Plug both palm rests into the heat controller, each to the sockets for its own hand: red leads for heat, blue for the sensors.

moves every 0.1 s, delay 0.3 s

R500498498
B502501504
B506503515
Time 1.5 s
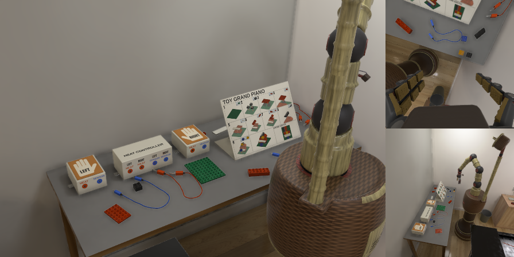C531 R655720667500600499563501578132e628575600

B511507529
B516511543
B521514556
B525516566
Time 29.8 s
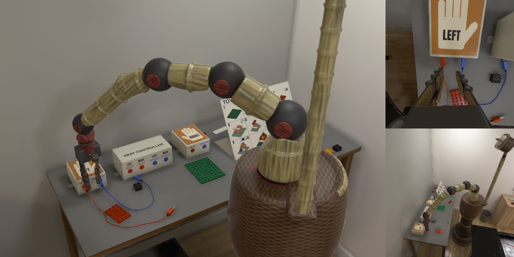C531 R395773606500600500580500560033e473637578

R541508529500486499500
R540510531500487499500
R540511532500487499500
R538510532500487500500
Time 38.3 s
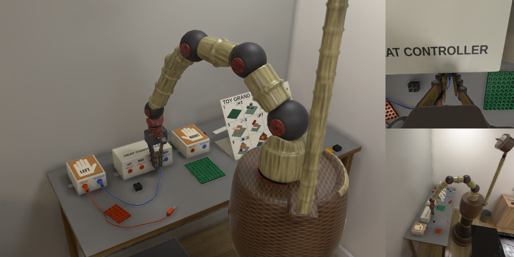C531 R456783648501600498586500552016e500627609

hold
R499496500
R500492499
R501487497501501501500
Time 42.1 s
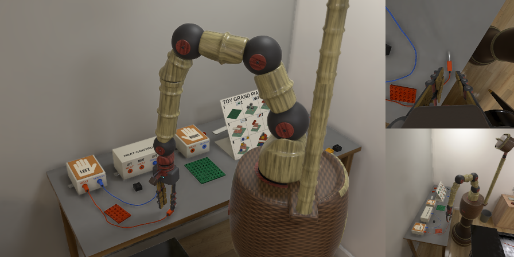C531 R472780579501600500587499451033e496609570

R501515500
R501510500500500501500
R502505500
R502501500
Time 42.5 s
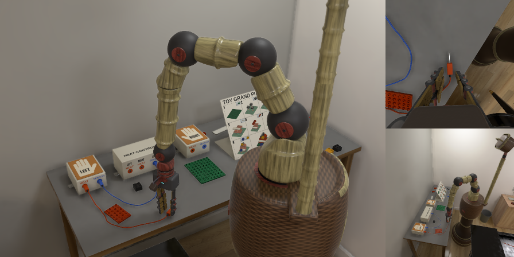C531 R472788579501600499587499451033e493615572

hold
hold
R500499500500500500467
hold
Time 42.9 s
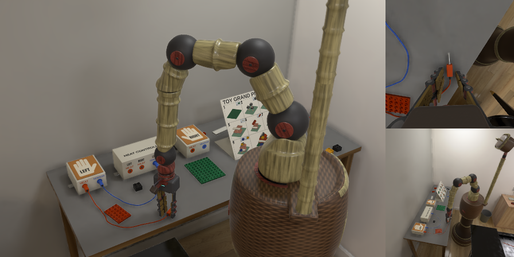C531 R472790579501600499587499451033e492618572

hold
hold
hold
hold
hold
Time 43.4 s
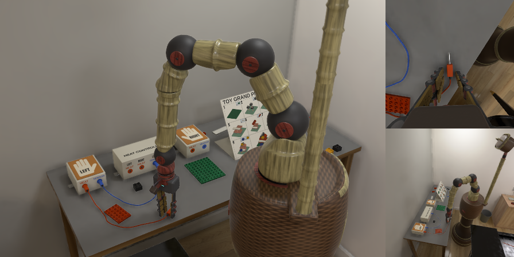C531 R472790579501600499587499451028e491619572

hold
hold
hold
R501498500
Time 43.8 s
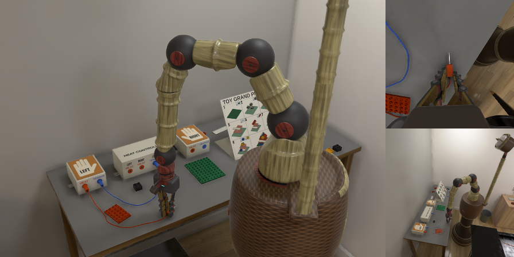C531 R472790579501600499587499451015e491619572

R501494500
R501489500
R500479500500499500500
R499470501500497500500
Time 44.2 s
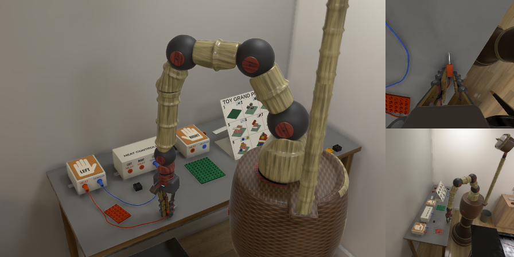C531 R472790579501600499587499451015e491619572

R497459503500494500500
R496451504500491500500
R493444505500488500500
R492443506500486499500
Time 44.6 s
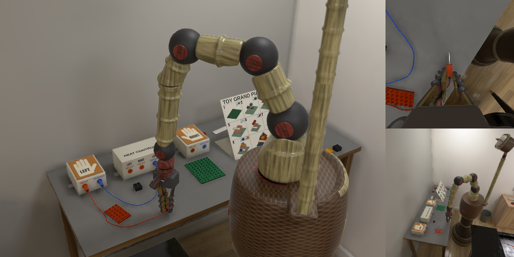C531 R472783579500600500588500453015e495612571

R490445508500486499500
R488451511500486499500
R484463518500485499500
R479477526500483499500
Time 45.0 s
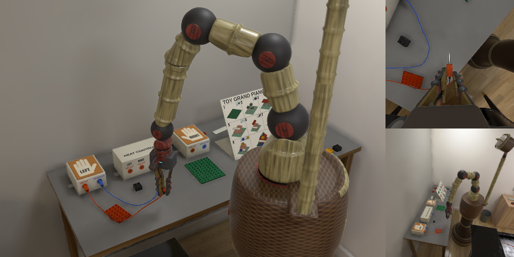C531 R469761581500600500595500468015e505594568

R474494535500482499500
R470506541500482500500
R470515542500481501500
R472521539501481501500
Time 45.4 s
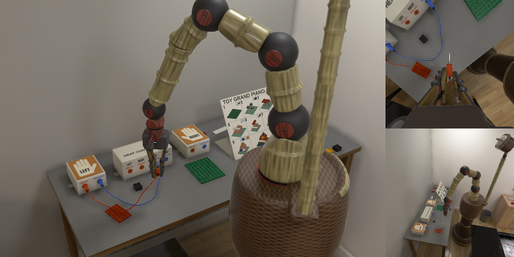C531 R462746588501600500599499490015e511586568

R478530533501481501500
R481538528501481501500
R484543524500482501500
R485544521500483501500
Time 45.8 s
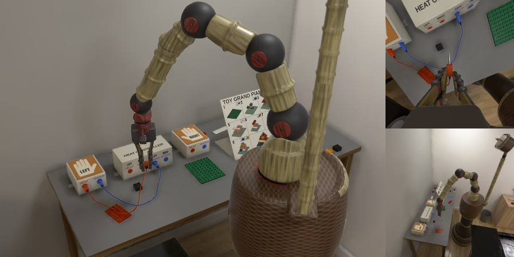C531 R449752605502600499599499517015e502596578

R488541518500486502500
R490534516501489502500
R492524512501494501500
R494516508501497501500
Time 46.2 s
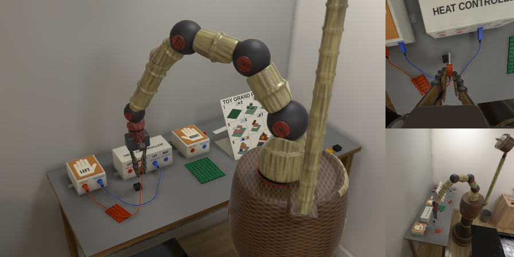C531 R441769616502600498591499542015e493614588

R497509505
R499504502
R500500501
R500499500
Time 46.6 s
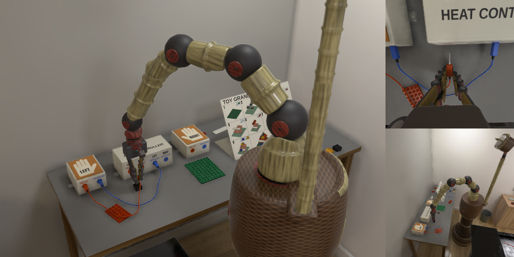C531 R437781622501600498586500552015e489626592

hold
hold
hold
hold
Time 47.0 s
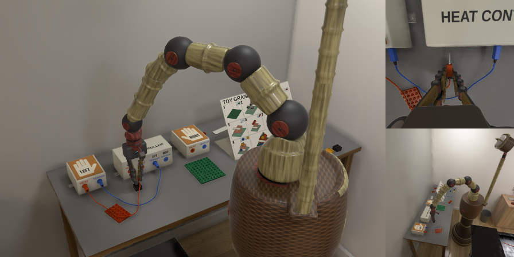C531 R436783623500600499585500552015e488627593

hold
R501498498
hold
R501498498
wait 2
R500498501
R498497503
R496497506
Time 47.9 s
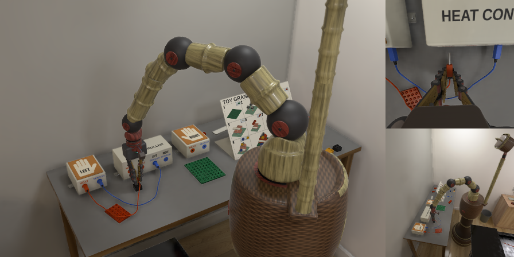C531 R436783623500600499585500552015e488627593

R496498507
R497499507
R497498506501500500500
R497497504
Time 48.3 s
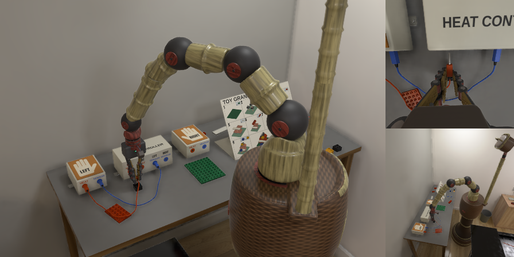C531 R435783625501600499585500552015e488628593

R498497503
R499498502
hold
hold
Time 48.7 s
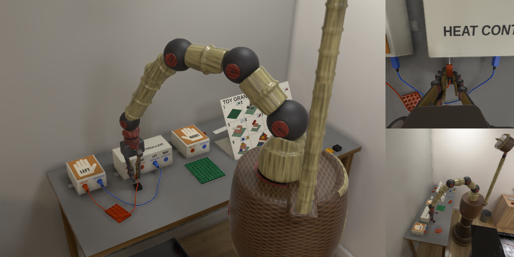C531 R433783627501600499585500552015e488629594

hold
R501498500
R499497503
R497497506501500501500
R496496508502500501500
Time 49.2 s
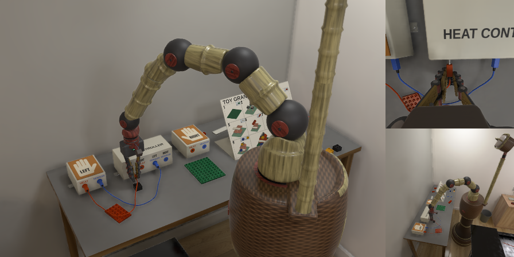C531 R433783628501600499585500552015e488630595

R495496509
R495495510502500501500
R494495511
R493494512
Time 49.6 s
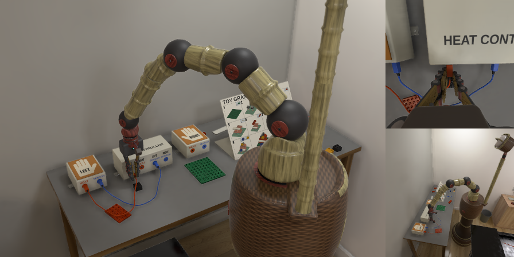C531 R432783630501600500585500552015e488631595

R494494511502501502500
R494494510
hold
R494494510503500502500
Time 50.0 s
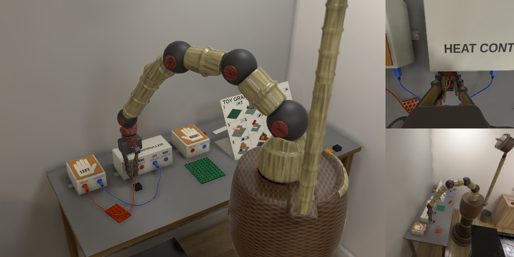C531 R430783632501600500585500553015e487632597

hold
hold
R494494511
hold
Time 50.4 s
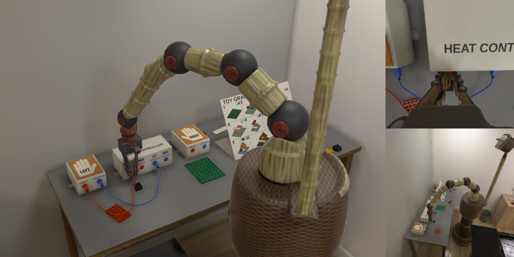C531 R430783632501600500585500552015e487633597

hold
R497496506502500501500
R500497502500500500518
R500497501
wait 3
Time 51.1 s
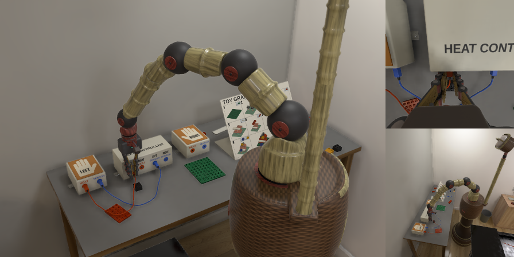C531 R430783632501600499585499553015e487633597

hold
hold
R501498498
R501498498
